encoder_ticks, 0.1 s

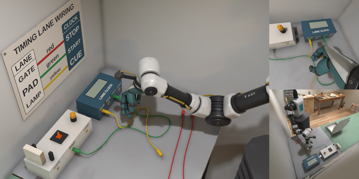R joints 31 23 100 15 -109 78, 529 -358 98, 14 47 -87, 33 -85 -41, 24, tips 15 27 124, 23 66 126, 6 67 125, -10 40 66, -21 39 60. Torso joints 310. Base. Camera 563 529 1052, -5 -73 -68, -100 6 1
2400,2306,3187,2223,810,2936,24,15,27,124,23,66,126,6,67,125,-10,40,66,-21,39,60,310,0,0,2048

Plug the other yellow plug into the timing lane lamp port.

2339,2319,3294,2276,826,2777,24,15,27,124,23,66,126,6,67,125,-10,40,66,-21,39,60,310,0,0,2048
